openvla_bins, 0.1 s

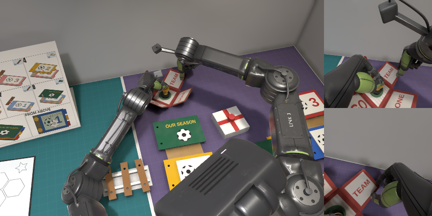R 80 -131 1167, -2 66 75, 19 -73 66, 13, tips 15 28 124, 15 68 126, 6 44 74, -10 40 66, -21 39 60. L 8 -82 1101, 65 11 75, 48 70 -52, 0, tips 18 -43 124, 17 -51 125, 7 -45 63, -10 -43 56, -22 -42 51. Base. Camera 885, 0 -61 -80

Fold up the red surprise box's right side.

127 126 122 122 125 130 0 128 128 128 128 128 128 128 128 128 128 128 128 128 128 128 128 128 128 128 128 128 0 128 128 128 128 128 128 128 128 128 128 128 128 128 128 128 128 128 128
